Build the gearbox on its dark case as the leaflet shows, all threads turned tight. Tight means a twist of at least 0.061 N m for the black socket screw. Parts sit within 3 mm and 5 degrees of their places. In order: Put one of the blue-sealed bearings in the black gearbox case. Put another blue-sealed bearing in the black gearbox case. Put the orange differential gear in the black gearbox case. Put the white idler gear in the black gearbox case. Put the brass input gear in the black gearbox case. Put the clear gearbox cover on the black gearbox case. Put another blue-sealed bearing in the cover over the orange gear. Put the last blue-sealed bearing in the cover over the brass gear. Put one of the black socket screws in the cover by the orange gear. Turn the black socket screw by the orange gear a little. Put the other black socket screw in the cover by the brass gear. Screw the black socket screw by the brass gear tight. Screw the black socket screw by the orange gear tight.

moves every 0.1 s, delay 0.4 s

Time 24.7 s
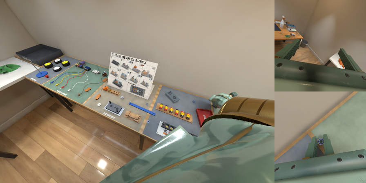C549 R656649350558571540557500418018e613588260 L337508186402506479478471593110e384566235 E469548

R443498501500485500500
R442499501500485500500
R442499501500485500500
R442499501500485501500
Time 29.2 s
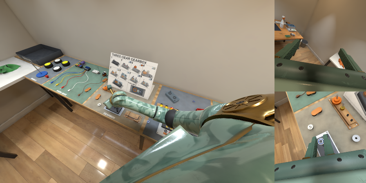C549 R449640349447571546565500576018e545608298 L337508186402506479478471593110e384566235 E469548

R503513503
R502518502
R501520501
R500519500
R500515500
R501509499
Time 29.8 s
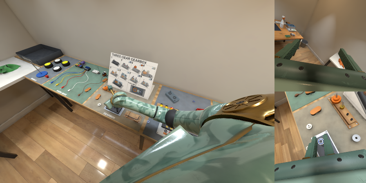C549 R449643349447571546565500576018e546608298 L337508186402506479478471593110e384566235 E469548

hold
hold
R500499500
hold
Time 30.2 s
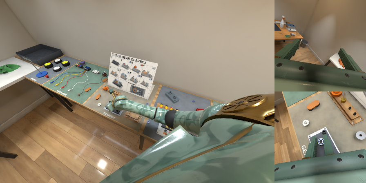C549 R449651350447571546565500576018e546608297 L337508186402507479478471593110e384566235 E469548

hold
hold
hold
R499499500
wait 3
R501503499
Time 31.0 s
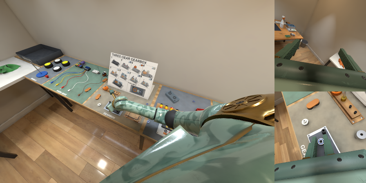C549 R449652350447571546565500576018e546608297 L337508186402506479478471593110e384566235 E469548

R502506499
R502507499
R501506500
hold
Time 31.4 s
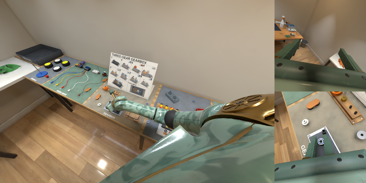C549 R449652350446571546565500576018e545608297 L337508186402506479478471593110e384566235 E469548

hold
hold
R501501500499500500513
hold
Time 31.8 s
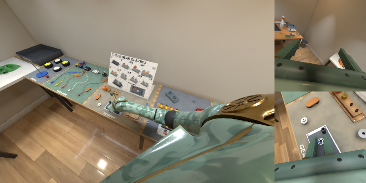C549 R449654350446570547565500576018e546609297 L337508186402506479478471593110e384566235 E469548

hold
hold
R501498501
R501491500e500501498
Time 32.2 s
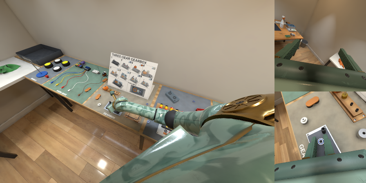C549 R449654349446570546565500576030e546608297 L337508186402506479478471593110e384566235 E469548

R502482499
R504476497499500499500
R515479494497500496503
R531487487494500492500
R543496481491500490504e526502496
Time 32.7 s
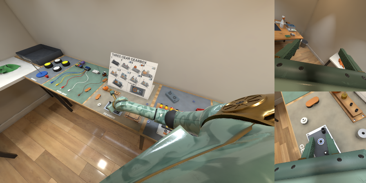C549 R450653350446571546565500576031e546609297 L337508186402506479478471593110e384566235 E469548

R549499479490500488500e528502494
R551502477489500487500e529501495
R552503477489500487500e529499496
R552503477489500487504e529497496
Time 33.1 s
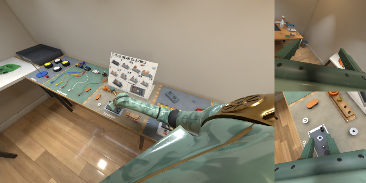C549 R456645346451576543565500576034e551609297 L337508186402506479478471593110e384566235 E469548

R553502477489500487500e528495497
R552502477489500487503e528493498
R552502477489500487500e529491499
R553502477489500487500e530489500
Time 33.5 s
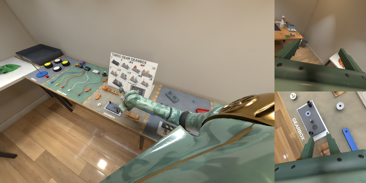C549 R477645337465588531565500576036e563609295 L337508186402506479478471593110e384566235 E469548

R553502477489500487500e530487501
R548506478489500488503e527487500
R538513483491500490500e520490497
R525518489494500493500
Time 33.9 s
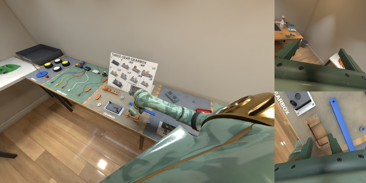C549 R499646327481597516565500576043e576606294 L337508186402506479478471593110e384566235 E469548

R511520495
R503516498
hold
hold
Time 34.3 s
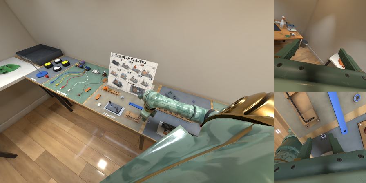C549 R518648319497600502565500576046e587601293 L337508186402506479478471593110e384566235 E469548

hold
R500507501500500500486
R500513501500500500485
R500514501
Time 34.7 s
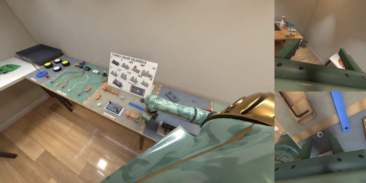C549 R521654317500600500565500576046e589602290 L337508186402506479478471593110e384566235 E469548

R500510501
R500505500
R500502500
hold
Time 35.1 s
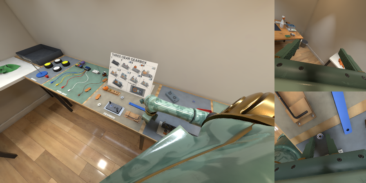C549 R521658318500600500565500576031e588602290 L337508186402506479478471593110e384566235 E469548

hold
R500499499500500500469
hold
hold
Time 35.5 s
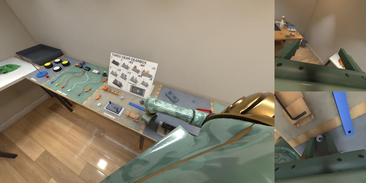C549 R521660318500600500565500576031e588603289 L337508186402506479478471593110e384566235 E469548

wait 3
R500490500
R500480500e501498504
R498474501500501500500
R494471502500502500500
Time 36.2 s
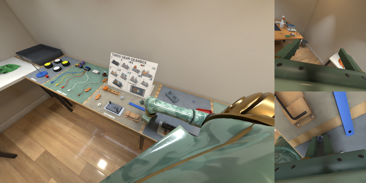C549 R521660318500600500565500576018e587603289 L337508186402506479478471593110e384566235 E469548

R487473504500504499500
R479477505500506499500
R471479507500509500500 L500500500
R467479509500510500500
